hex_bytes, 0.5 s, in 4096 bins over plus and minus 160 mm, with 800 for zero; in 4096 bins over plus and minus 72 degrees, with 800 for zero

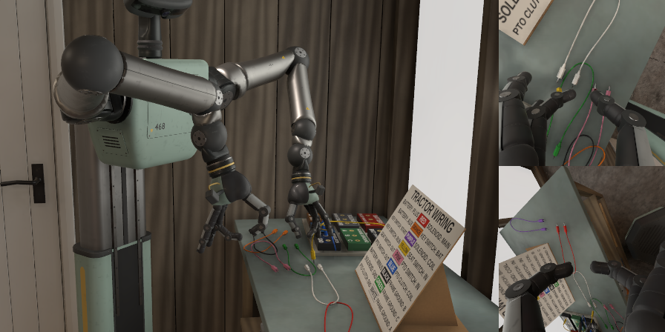R -1 370 1116, 36 93 -12, -89 38 27, 22, tips 0 -21 129, 23 103 129, 0 19 130, -23 102 129. L 166 497 1550, 5 93 -36, -88 -13 -46, 20, tips 0 21 145, 23 -77 145, 0 -16 146, -23 -64 147. Base. Camera 606, 0 19 98, 100 -1 0

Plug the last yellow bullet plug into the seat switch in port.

8047FE803800800800D388008008008008008008008008008008008005B281078E801803801D71800800800800800800800800800800800800800800800
